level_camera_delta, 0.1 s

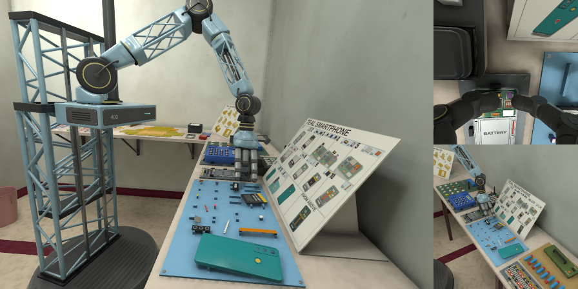R 127 294 793, 0 99 -10, -5 -10 -99, 15, tips 0 -20 158, 30 120 161, 0 18 161, -30 122 160. Camera 314, 1 22 97, 100 -6 0

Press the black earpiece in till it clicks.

R500505494498500500499t500500500i500504497m500500499r500502499
